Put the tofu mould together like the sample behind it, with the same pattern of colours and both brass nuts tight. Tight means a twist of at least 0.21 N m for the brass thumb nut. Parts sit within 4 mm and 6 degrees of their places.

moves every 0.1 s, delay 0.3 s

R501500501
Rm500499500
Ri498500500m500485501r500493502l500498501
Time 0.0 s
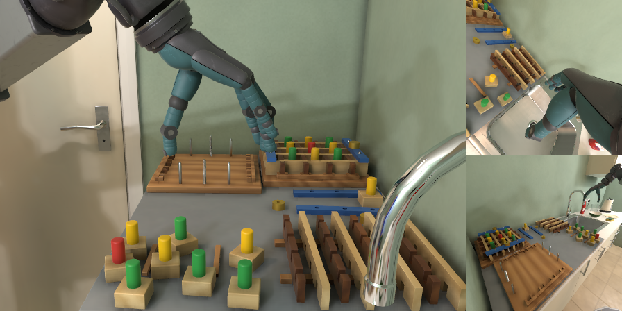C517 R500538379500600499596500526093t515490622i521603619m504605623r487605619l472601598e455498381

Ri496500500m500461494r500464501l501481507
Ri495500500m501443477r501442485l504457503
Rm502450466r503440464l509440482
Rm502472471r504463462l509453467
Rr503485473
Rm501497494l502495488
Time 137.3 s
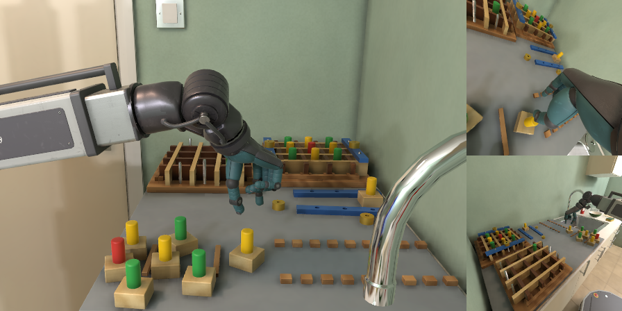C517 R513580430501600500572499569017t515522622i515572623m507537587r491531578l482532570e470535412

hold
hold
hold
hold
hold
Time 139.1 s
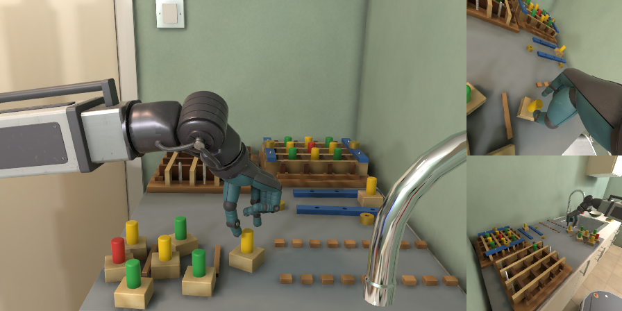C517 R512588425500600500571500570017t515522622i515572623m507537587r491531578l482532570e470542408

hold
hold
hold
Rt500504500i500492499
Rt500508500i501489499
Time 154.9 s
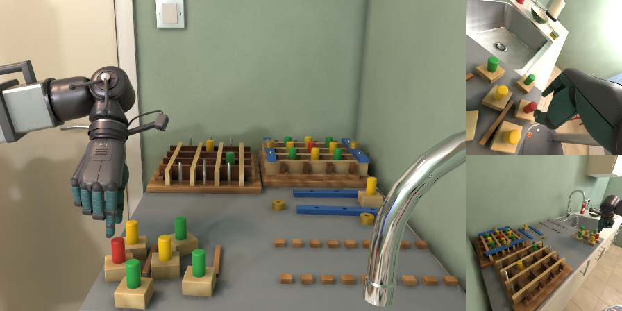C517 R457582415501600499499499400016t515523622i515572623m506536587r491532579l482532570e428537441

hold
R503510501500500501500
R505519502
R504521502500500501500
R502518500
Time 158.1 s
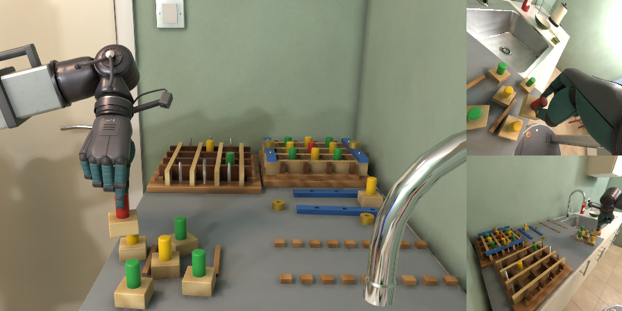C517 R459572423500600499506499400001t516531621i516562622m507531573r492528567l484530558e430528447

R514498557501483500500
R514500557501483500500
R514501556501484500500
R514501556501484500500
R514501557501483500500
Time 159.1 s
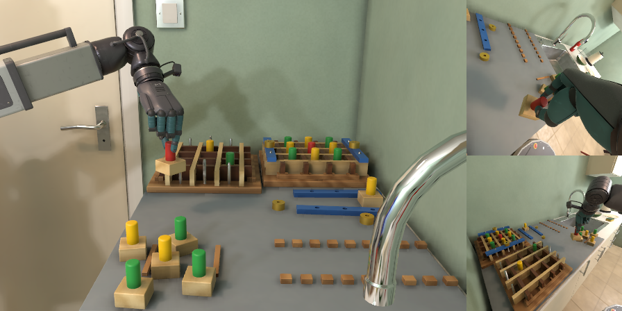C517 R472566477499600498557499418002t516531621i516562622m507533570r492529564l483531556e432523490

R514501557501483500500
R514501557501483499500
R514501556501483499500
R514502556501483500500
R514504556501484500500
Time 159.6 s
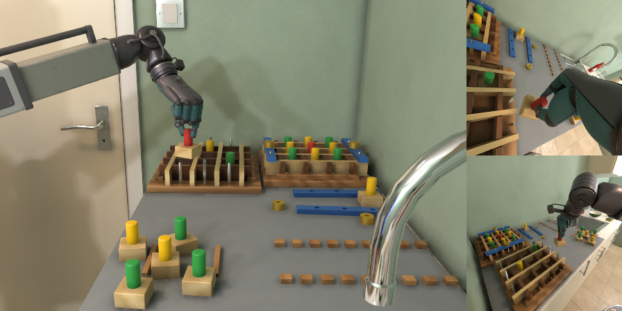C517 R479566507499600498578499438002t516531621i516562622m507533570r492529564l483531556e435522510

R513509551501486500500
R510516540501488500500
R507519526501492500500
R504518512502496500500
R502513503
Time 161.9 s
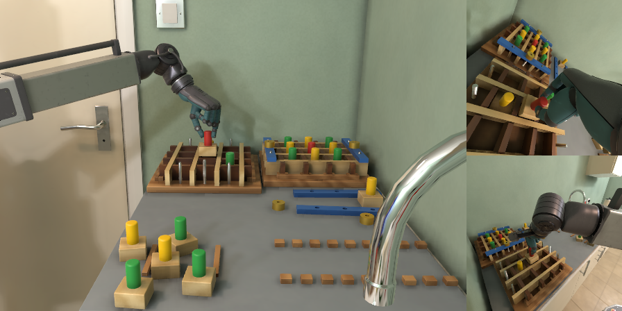C517 R488577545503600496597496475002t516531621i516562622m507533570r492529564l483531556e440531534

R500505499
R501505499
R501505499
R501506499
R500506499
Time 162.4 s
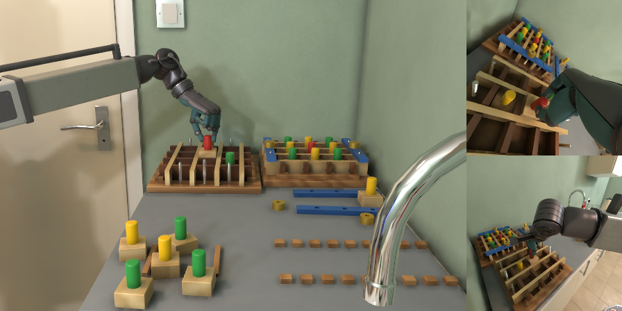C517 R488580545503600496597496475002t516531621i516562622m507533570r492529564l483531556e440534534

R500506499
R501505499t501511497i501488497
R501505499
R501506499
R500506499
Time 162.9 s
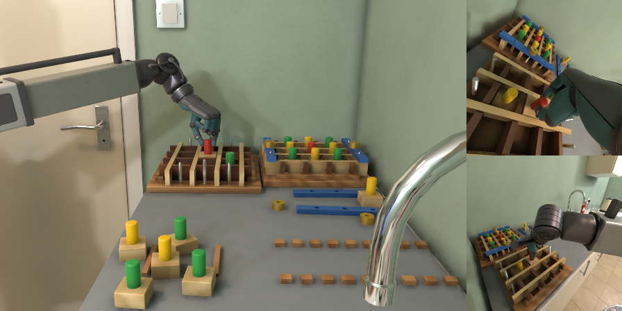C517 R488582545503600496597496475002t516531621i516562622m507533570r492529564l483531556e440537534

R501505500
R501505500
R501505499i502487497
R500504499
hold
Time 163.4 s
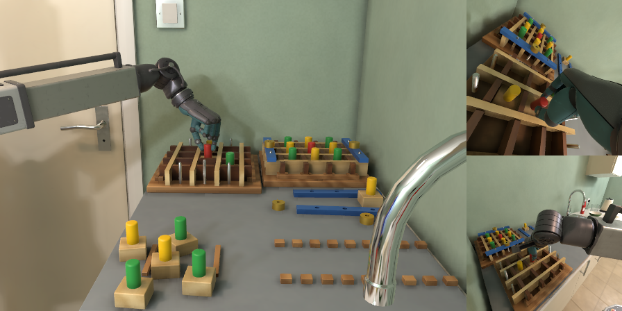C517 R488586545503600496597496475002t516531621i516562622m507533570r492529564l483531556e440540534

hold
Ri502489497
R501500499t501505499i501495499r500500499l501500500
Rt500499500i499500500r499500500l499500500
R500498499i500501500r499500500l500500501
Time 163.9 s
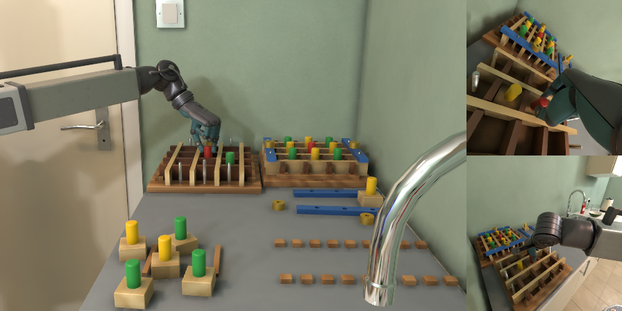C517 R488587545503600496597496475002t516530621i516562622m507533570r492529564l483531556e440541534

R500492499i500501500r500500499l500500501
R500484497t500499500i500501500r501500500l501500500
R498479486500503500500t500498500i499502500
R494478471501507500500t500495500i499506501m500500503r500500502l500500502
R490486458501511500500t500494500i500508501m500502506r499501507l500499505
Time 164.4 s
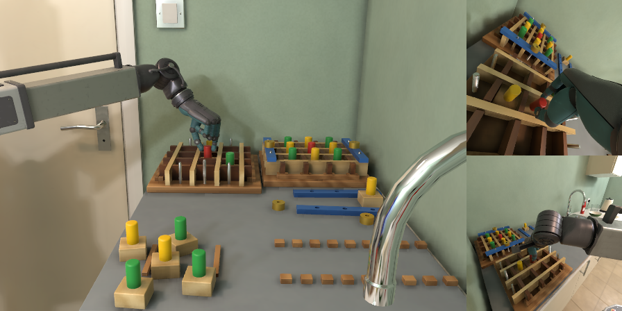C517 R488585545503600496597496475005t515529622i516564622m507533570r492529564l482531557e440540534

R489494450500514501500t500496500i500506500m500502508r499501505l500500509
R488500447500515501500t500499500i500503500m500502511l500500505
R488501446500514501500r499501507l500501505
R488500446500514500500m500501503r500501507
R488500446499515500500m499501503r500500505
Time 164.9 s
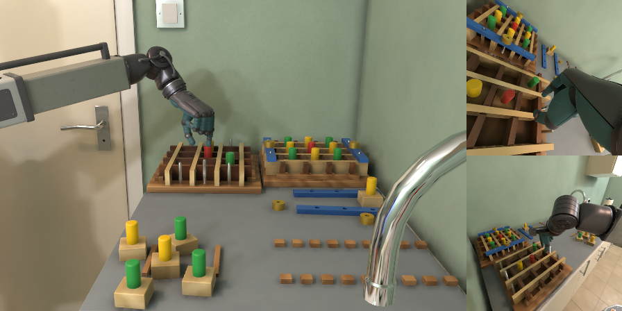C517 R484578527502600497591497459015t515523622i515571623m507534577r492530570l482530563e436533523

R488500446499515501500m499501503r500501502l500502505
R488500446500515501500m500501503
R488500446500514501500m500501502r500501501
R488500446500514501500
R488500446500515501500l500500501
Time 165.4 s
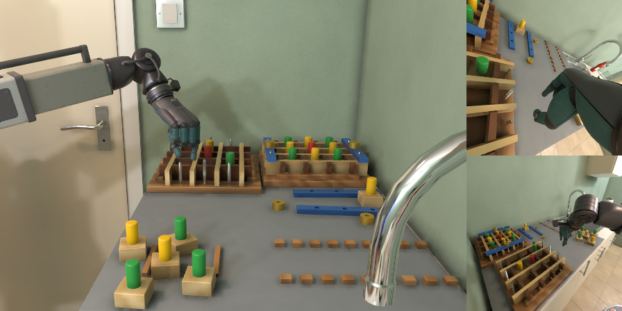C517 R476578499501600497578497437016t515523622i515572623m506536585r491531577l482532568e432533503

R489500446500515500500
R489501446499515500500
R488501446499515500500
R488500447500514501500
R488500446500514501500
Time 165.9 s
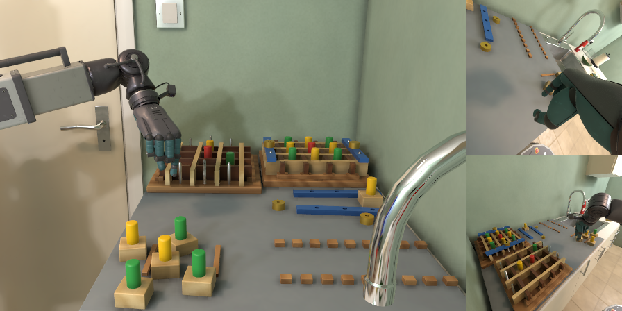C517 R470578472501600498559498419016t515523622i515572623m506537586r492532578l482533570e428533484

R488501446500514500500
R489502448500514500500
R490506456500513500500
R493511465499510500500
R496514479499506501500
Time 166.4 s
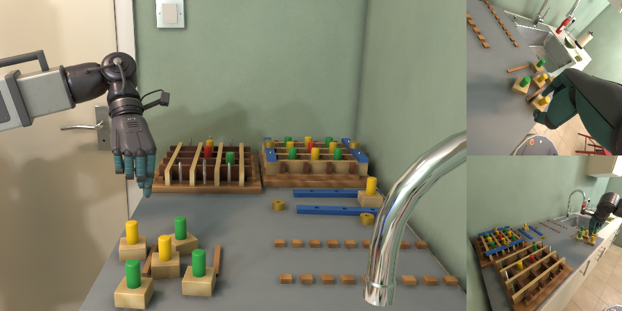C517 R462578444500600499537499407016t515523622i515572623m506537586r492532578l482532570e425534464

R499513491
R501508499
hold
hold
hold
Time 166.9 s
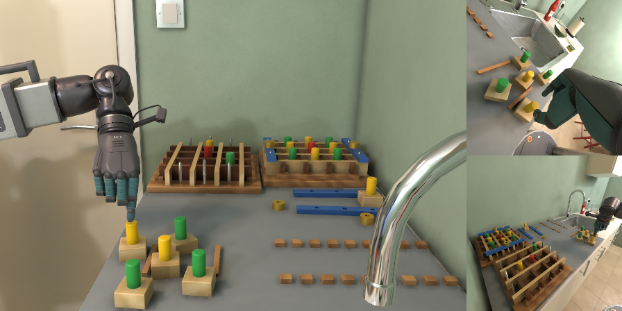C517 R459584432499600499525499403016t515523622i515572623m506537586r492532578l482532570e425538453

hold
hold
R501501500
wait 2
R501500500
hold
R501501500
R501506500
R501511500501500499500
R501515500
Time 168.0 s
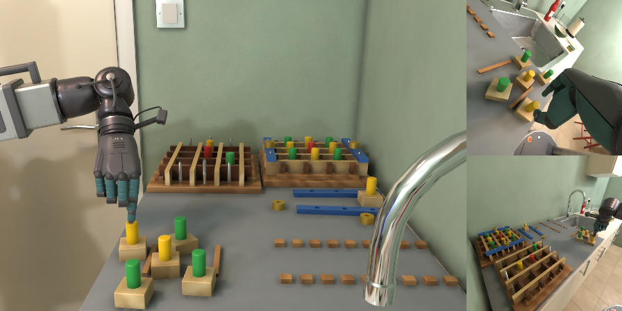C517 R459584432499600499525499403016t515523622i515572623m506537586r492532578l482532570e425538453

R500516499
R501512499
R501507500
R501503500
hold
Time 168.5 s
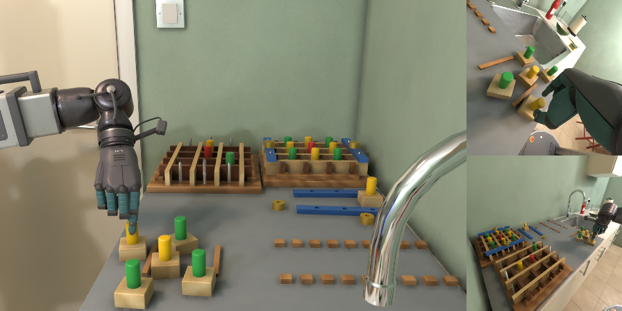C517 R459590432500600500525500403016t515523622i515572623m506537586r492532578l482532570e424543453

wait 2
Rt500503500i500496500
Rt500506500i500493499
Rt500509500i501490499
Rt500510500i501490498
Rt500509500i501493499
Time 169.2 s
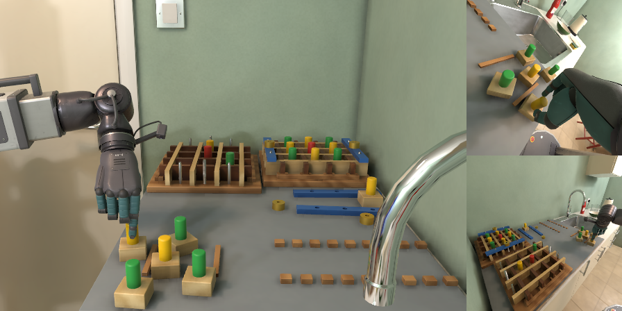C517 R459591432500600500525500403015t515524622i515571623m506537586r492532578l482532570e424544453

Rt500502499i500501500r500500499
Rt501507496i501495499m500498497r500499496l501499498
Rt501512494i501488497m500498496l501499496
Rm500498496r500499496l502499496
Rt501511496i502487497m500498496r500499496l502499496
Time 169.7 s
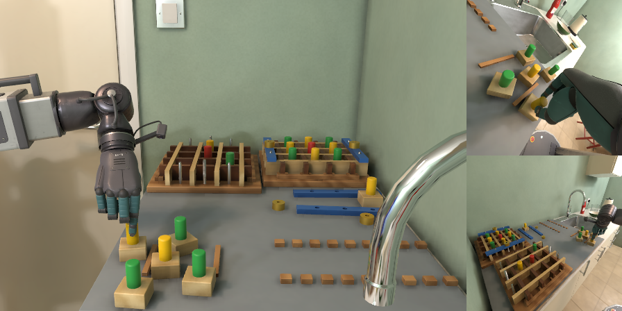C517 R459591432500600500525500403005t515531623i516565622m506537586r492532578l482532570e424544453

R501497500m501498496r500499496l501500496
R501493500m501499496r500499496l501499496
R501484502m500499496r500499496l501499496
R502473506500498500500m500499496r500499496l501500496
R504465516500494500500m500499496r500499496
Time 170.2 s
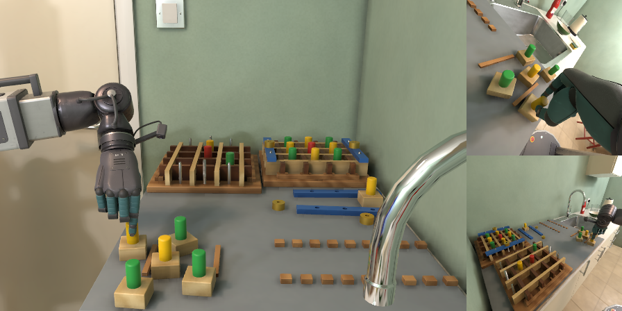C517 R459591432500600500525500403002t515532621i516564622m506533581r492530573l483531564e424544453

R505464531500489501500m500499496r500499496
R506469543500485501500m500499496r500500496l500500498
R505477551500482500500
R505484554500480500500m500500497r500500497
R506490556500480500500
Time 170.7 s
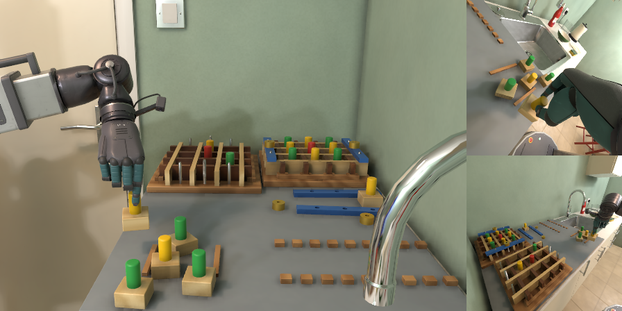C517 R461577439500600500533500406001t515532621i516564622m507532575r492528568l484531558e424533458

R507494556501480500500
R507497556501480500500
R507498557501479500500
R507500557501479500500
R507500556501480500500
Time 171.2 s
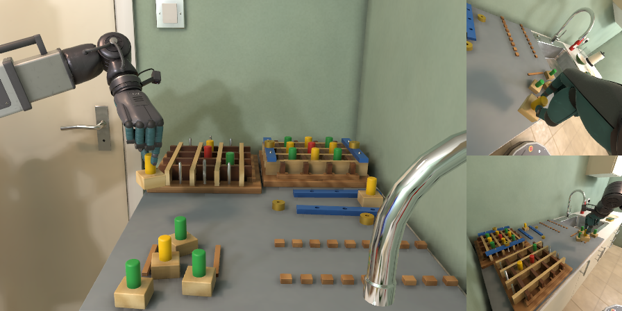C517 R463569467500600499563499422001t515532621i516564622m507532571r492528565l483531556e421526477

R507501556501480500500
R507501557501480500500
R508501556501480500500
R508501556501479500500
R507501556501479500500
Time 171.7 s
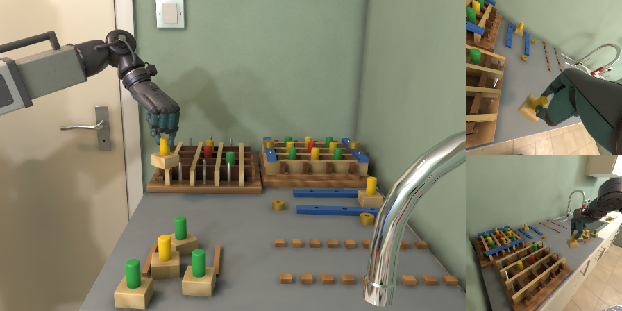C517 R467568497500600498586499449001t515532621i516564622m507532571r492528565l483531556e420525495

R507501556502480500500
R507501556502480500500
R507505551501481500500
R506511543501484500500
R505515528501489500500
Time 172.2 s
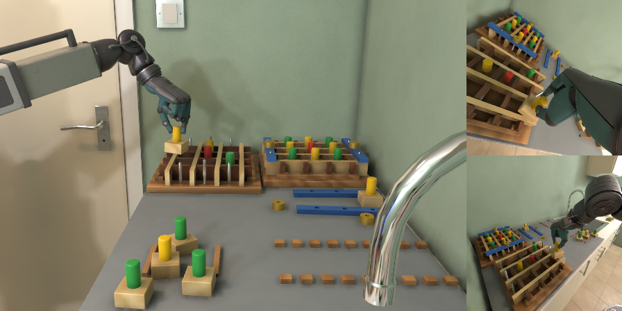C517 R470568524500600498598499480001t515532621i516564622m507532571r492528565l483531556e423524513

R503515514
R502511504
R501506500
hold
hold
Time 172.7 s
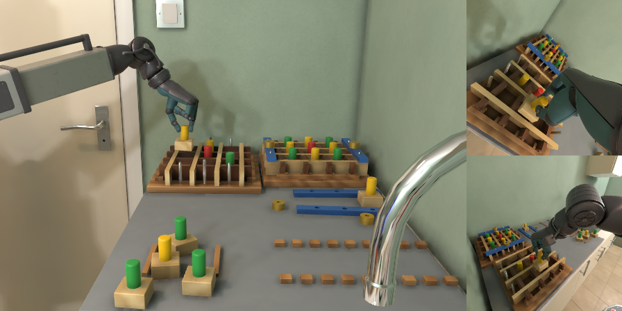C517 R472573546500600499600500507001t515532621i516564622m507532571r492528565l483531556e426528524

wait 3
R501500498
hold
hold
Rt502510497m500501499r500501498
hold
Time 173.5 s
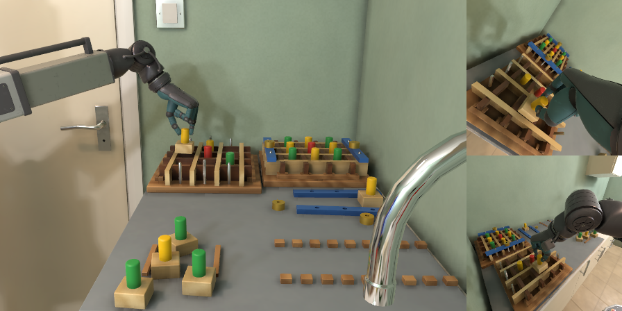C517 R472575546500600499600500507001t515532621i516564622m507532571r492528565l483531556e426530524

hold
R501501498500499497500
R500503498500498494500
R500504498
R501503499
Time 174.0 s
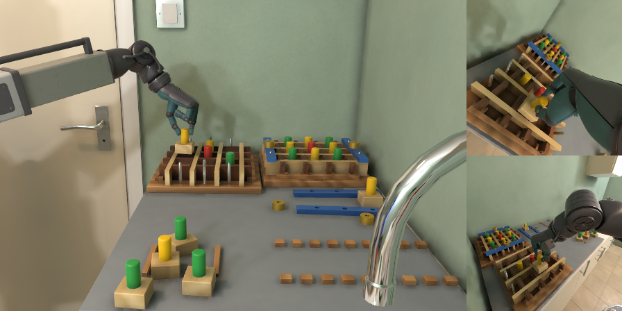C517 R472575546500600499600500507002t516532621i516563622m507533570r492529564l483531556e426530524

R501503499
R501505499
R501506499
R501506499
R501506499
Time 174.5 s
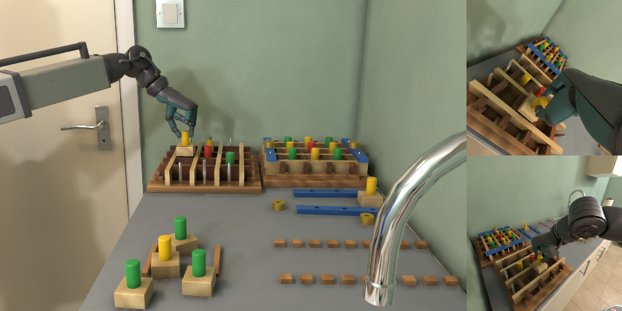C517 R472577545506600499599494508002t516532621i516563622m507533570r493529564l483531556e424533523

R501506499
R501505499
R500505499
R500505499
R501506499
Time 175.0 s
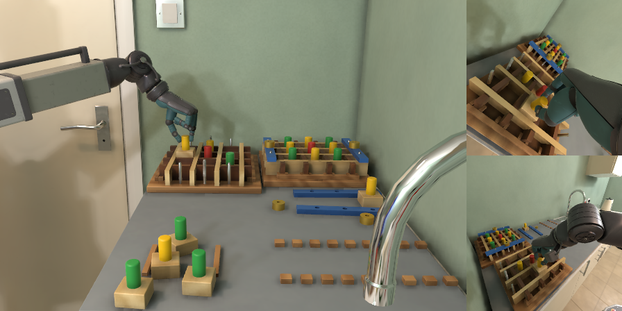C517 R472580545506600499599494508002t516532621i516563622m507533570r493529564l483531556e424535523

R501506499
R501505499
R501505499t500511497i502487497
R501506499
R501506499
